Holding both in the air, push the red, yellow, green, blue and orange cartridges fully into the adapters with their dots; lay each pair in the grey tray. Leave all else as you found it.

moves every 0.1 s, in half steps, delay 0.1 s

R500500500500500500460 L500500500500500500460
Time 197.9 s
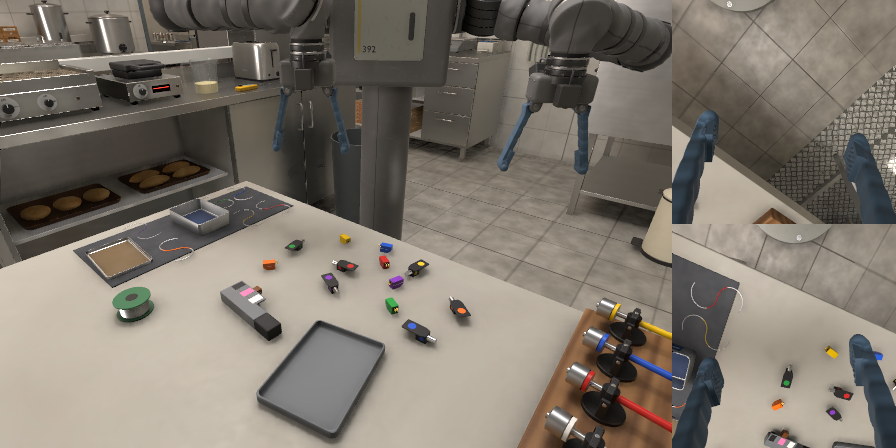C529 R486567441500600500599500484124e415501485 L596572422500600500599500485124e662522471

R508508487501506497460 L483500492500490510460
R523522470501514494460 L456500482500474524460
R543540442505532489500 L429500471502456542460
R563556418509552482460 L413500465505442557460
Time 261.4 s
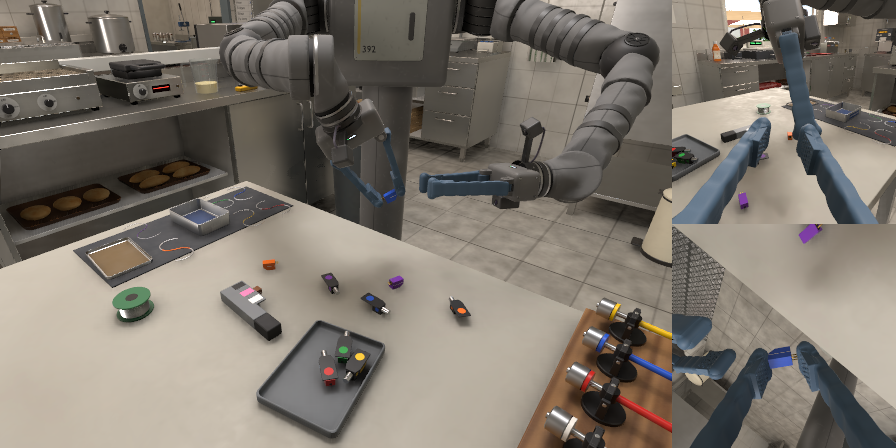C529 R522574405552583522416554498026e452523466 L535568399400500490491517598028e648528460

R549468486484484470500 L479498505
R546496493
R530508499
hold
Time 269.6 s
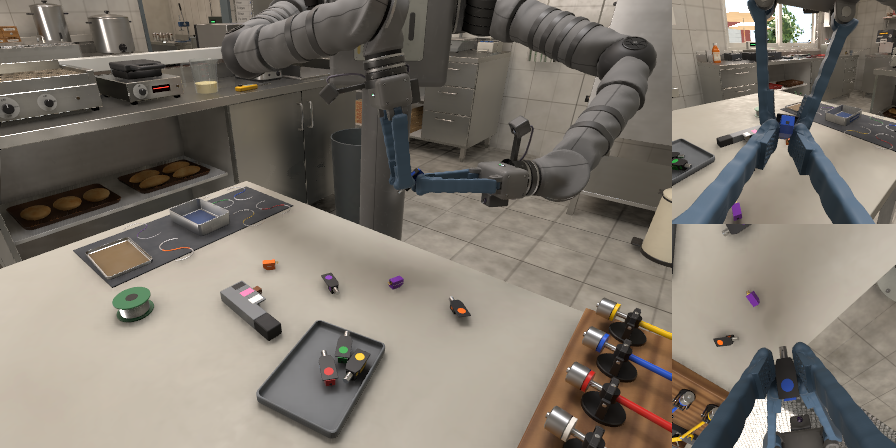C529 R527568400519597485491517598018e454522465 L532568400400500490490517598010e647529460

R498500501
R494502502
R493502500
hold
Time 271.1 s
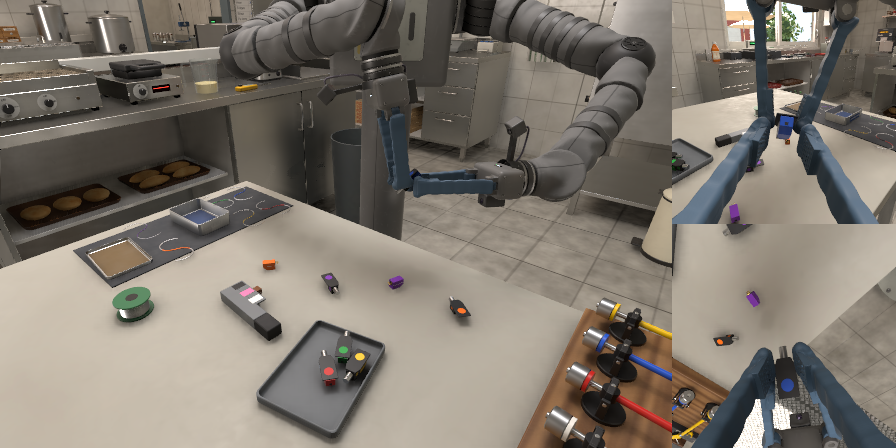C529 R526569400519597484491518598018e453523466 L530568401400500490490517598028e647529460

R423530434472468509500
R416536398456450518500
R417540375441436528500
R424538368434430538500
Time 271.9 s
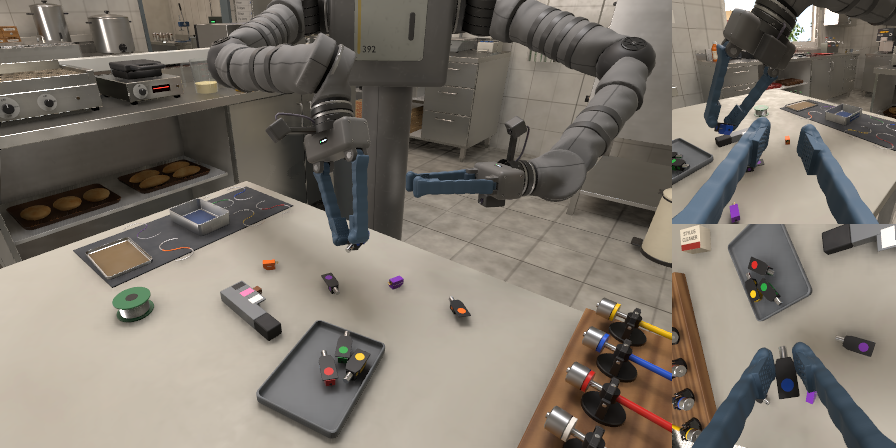C529 R502580368512584447432546557018e445528470 L530568401400500490490517598028e647529460

R438538370436444570500e532526497
R440546369440450572500e561536490
R448554388451460563500
R459558412462472550500
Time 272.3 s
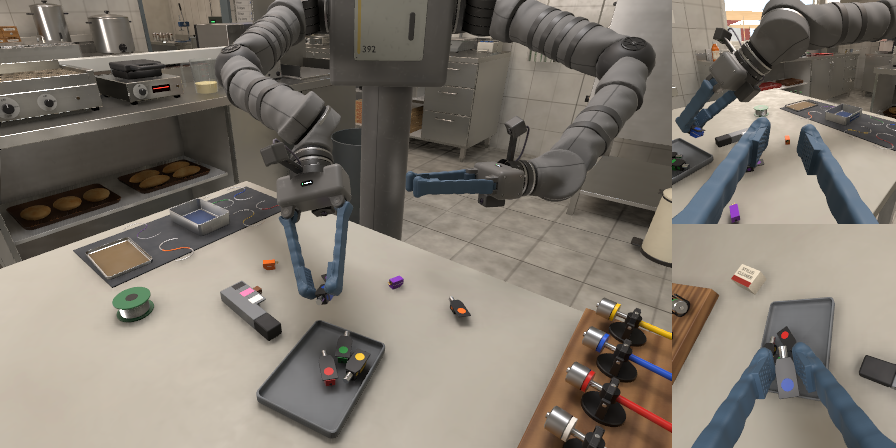C529 R491586345506563423404525513018e450532469 L530568401400500490490517598028e647529460

R475558445475484534500
R487558470
R496544491
hold
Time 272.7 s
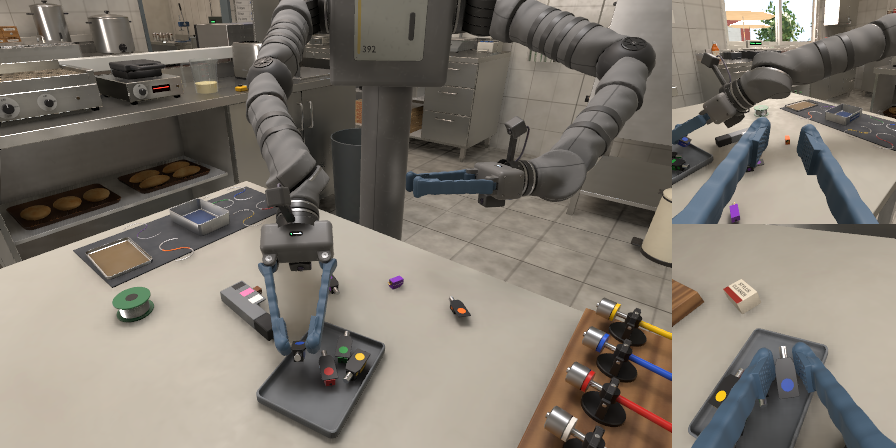C529 R486596333504550413400503498018e466538468 L530568401400500490490517598028e647529460

R502508499
hold
hold
R500500500
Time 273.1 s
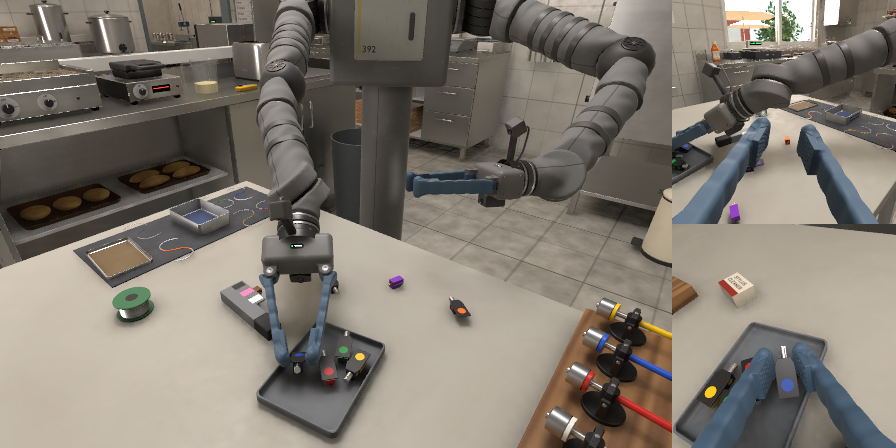C529 R486599333503549413400502498018e471539468 L530568401400500490490517598028e647529460

R500500500500500500510
R500500500500500500506
hold
hold
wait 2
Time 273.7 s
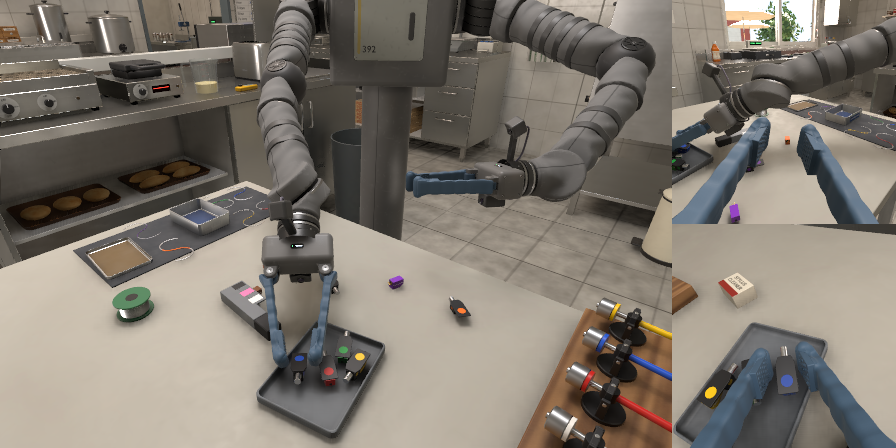C529 R486599333503549413400502498024e472539468 L530568401400500490490517598028e647529460

R500490500
R499464503503498501500
R496440515506498501515
R485440546513498501500
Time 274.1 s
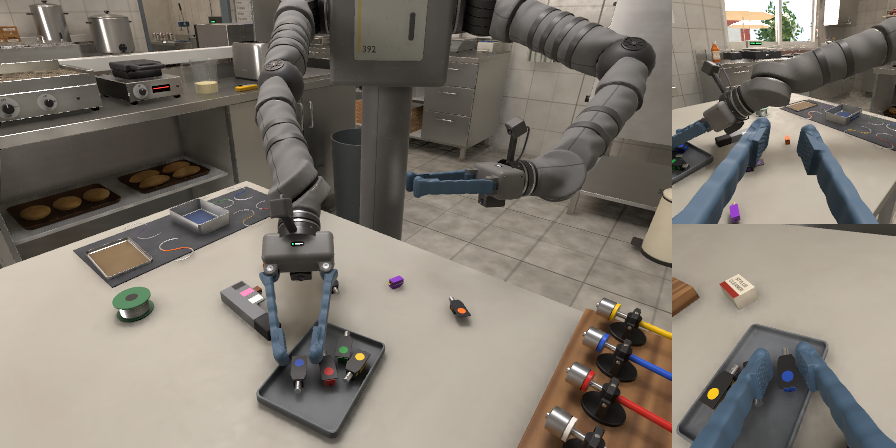C529 R486597333503549413400502498024e469538468 L530568401400500490490517598028e647529460

R480454577518496502500
R472472601527494504500e359452531
R466490627537492504500e368440537
R459510653548490506500e376432541
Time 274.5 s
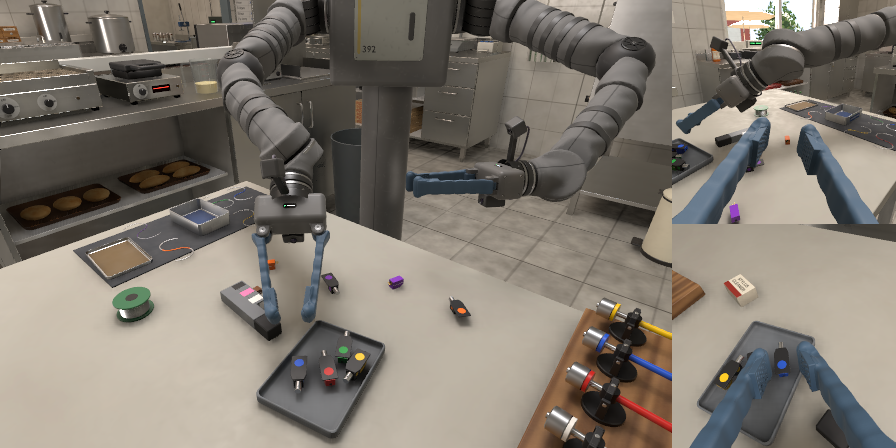C529 R483588343503557418400501496035e446532471 L530568401400500490490517598028e647529460

R454526671555488506500
R454534674557486505500 L500500500
R458538666554488504500
R463536651546488503500
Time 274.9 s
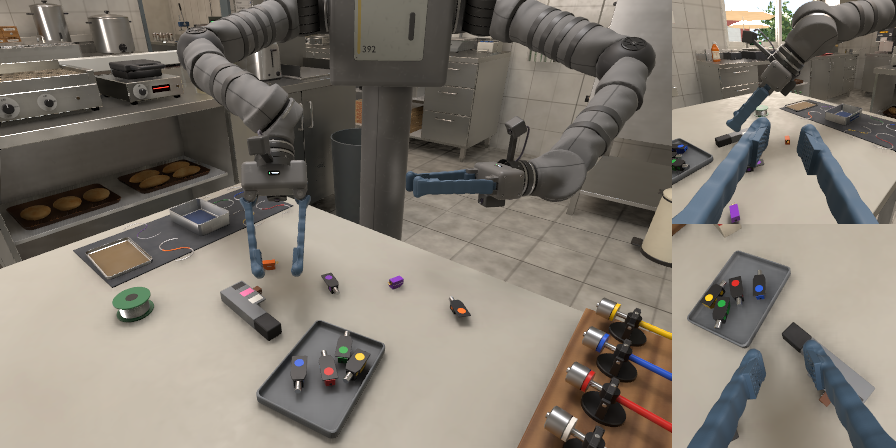C529 R475591370505577437400499491039e426522479 L530568401400500490490517598028e647529460

R468534628536492502500
R474526597526494502500
R484518559
hold
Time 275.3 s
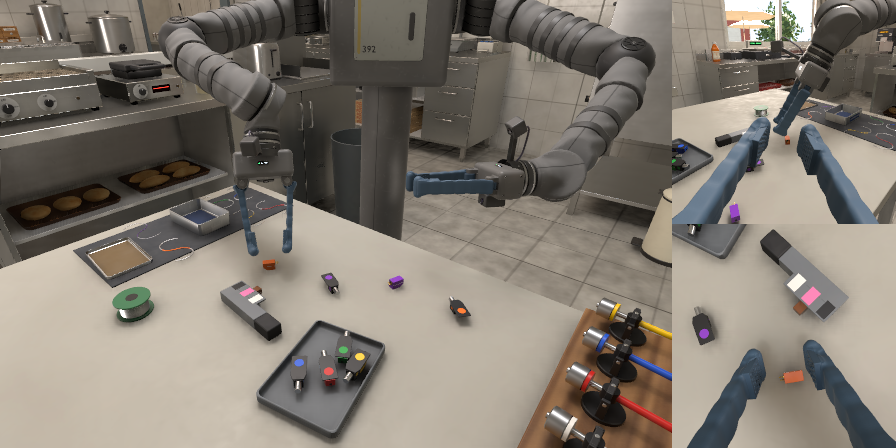C529 R469596393506589455401499485039e415518487 L530568401400500490490517598028e647529460

R498504508504500499500
hold
hold
R499504498
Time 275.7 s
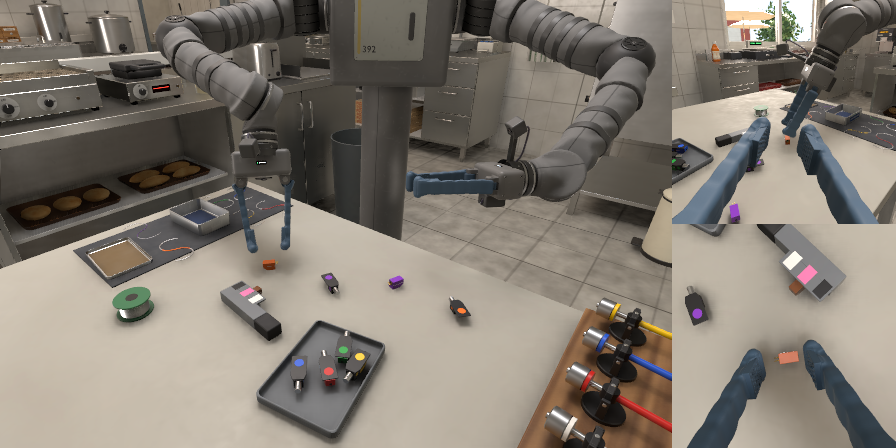C529 R468597397506590458401500485039e414518488 L530568401400500490490517598028e647529460

R499520496
R500538493500498500500
R502544492
R502538492500498500479
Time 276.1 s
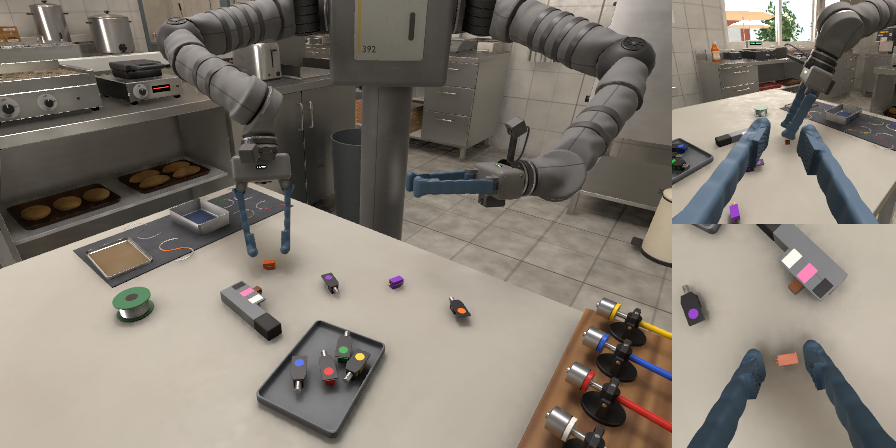C529 R468600396506591458401500485039e415519487 L530568401400500490490517598028e647529460

R501524494
hold
hold
hold
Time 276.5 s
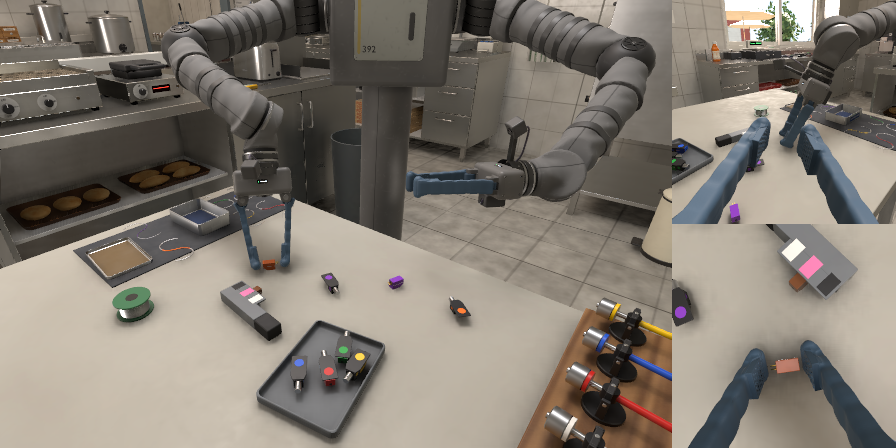C529 R469605395507591458401500484027e416522487 L530568401400500490490517598028e647529460

hold
R500496500
R503478501502506496500
R511454502507516488500
R529438504515538473500
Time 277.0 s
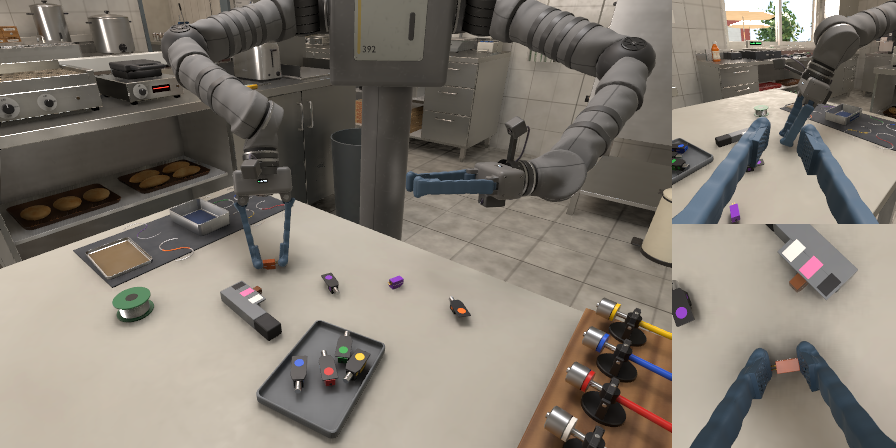C529 R469604395507591458401500485026e416522487 L530568401400500490490517598028e647529460

R548432506526558460500
R562438509535574452500e524484474
R566444508541582450500
R564450509545586452500
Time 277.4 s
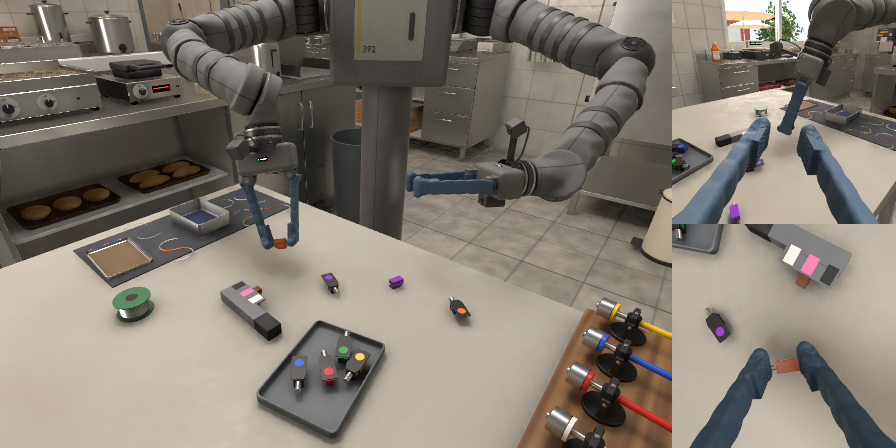C529 R476593396514593467403521516026e418519484 L530568401400500490490517598028e647529460

R562454509547586456500
R559458508551586461500
R557460509555586463500
R556462508558586468500
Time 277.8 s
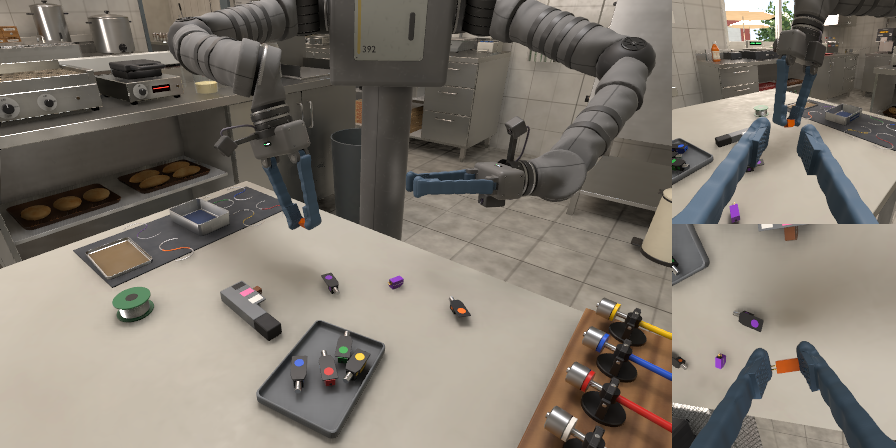C529 R486585398527595483434532568026e424518479 L530568401400500490490517598028e647529460

R554464509560586471500
R556464508564586476500
R556464508567584481500
R556462508570582486500
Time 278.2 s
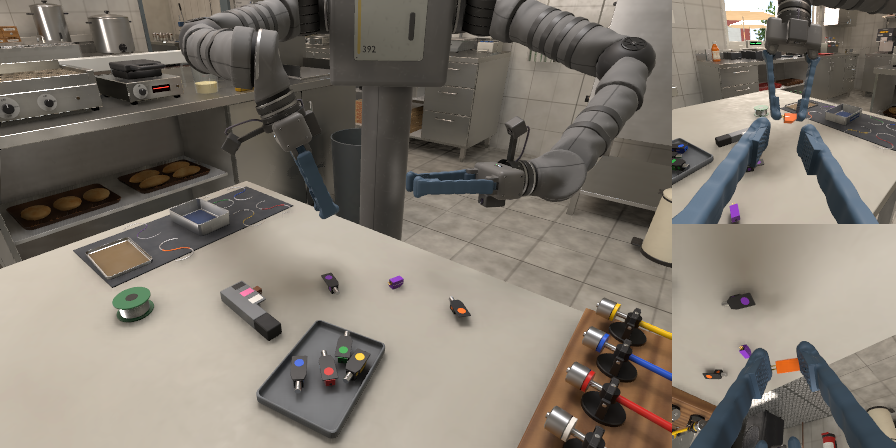C529 R496579399540592499483509598026e432518474 L530568401400500490490517598028e647529460

R557462509573580489500
R560462510573578494500
R563462508577576499500
R571462508579574502500
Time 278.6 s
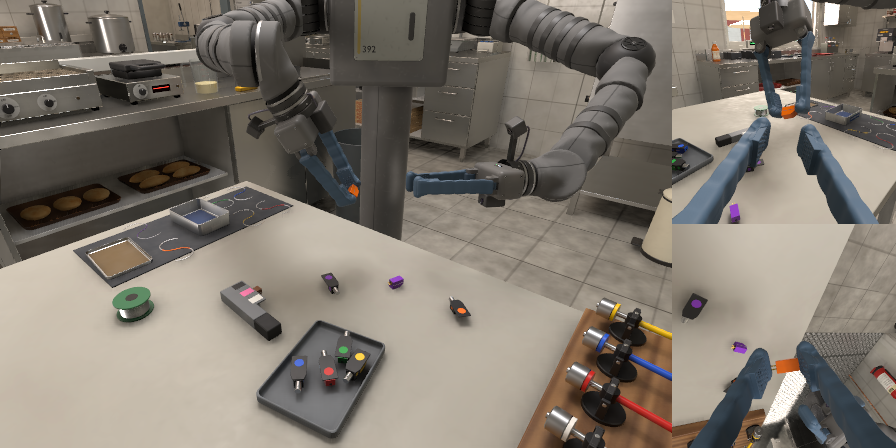C529 R506572401550585515530466589026e443517468 L530568401400500490490517598028e647529460

R576464509581570505500
R582470510576564509500
R585478508567554510500
R577496506547536509500
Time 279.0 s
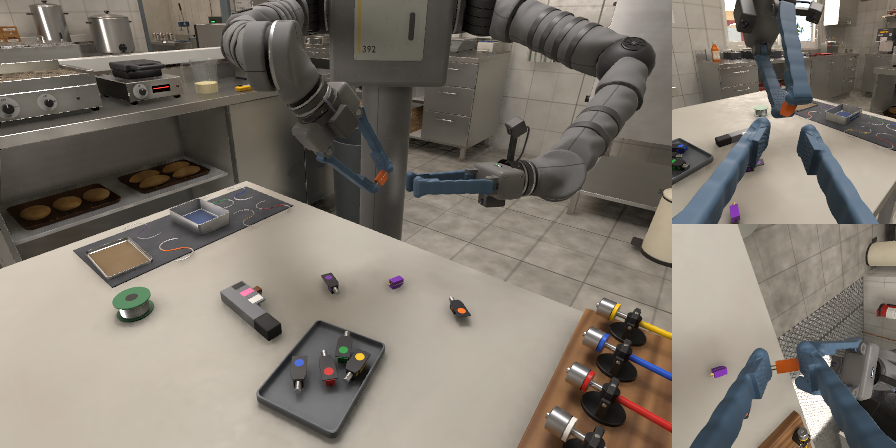C529 R519566402558575531561435544026e460514463 L530568401400500490490517598028e647529460

R563510503525518505500
R537514501
hold
hold
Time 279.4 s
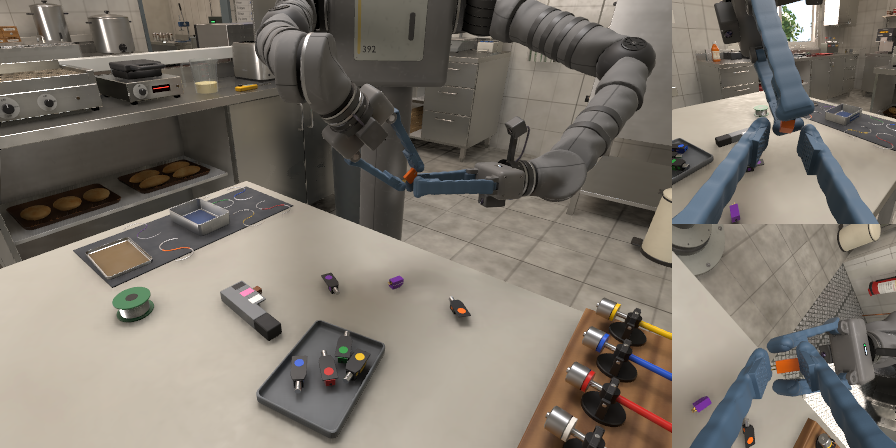C529 R530566403561570537569430519026e476514461 L530568401400500490490517598028e647529460

hold
R500500500500500500500
R500500500
hold
R502500499
L500500500500500500472
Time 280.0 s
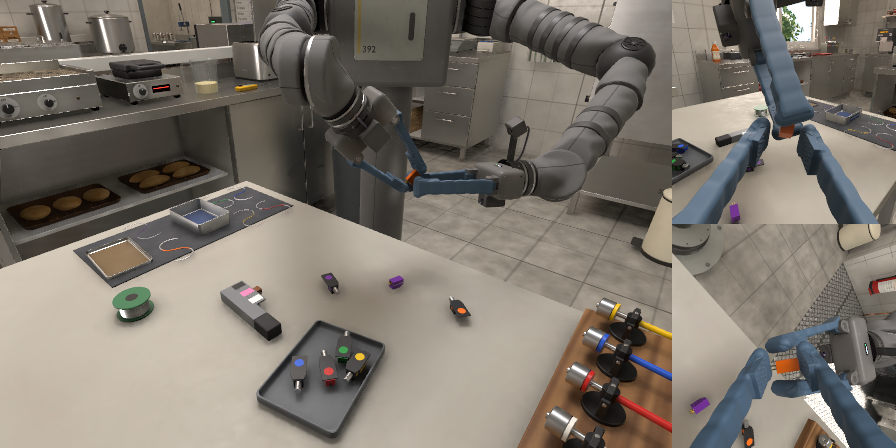C529 R531566403561570537569430519026e476514461 L530568401400500490490517598028e647529460

hold
hold
hold
hold
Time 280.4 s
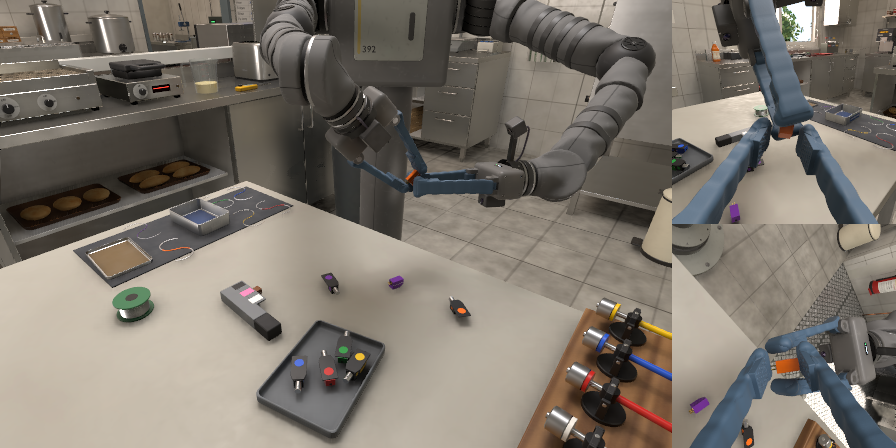C529 R531566403561570537569430519026e477514461 L530568401400500490490517598017e647529460

hold
hold
hold
R500500500500500500515
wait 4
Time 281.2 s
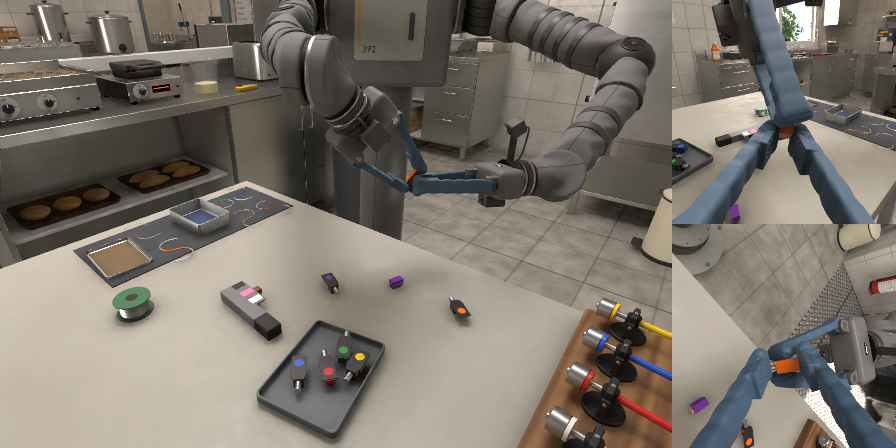C529 R531566403561570537569430519026e477514461 L530568401400500490490517598010e647529460

hold
R492492496497500499500
R478476486493496497500
R464466479483490497500
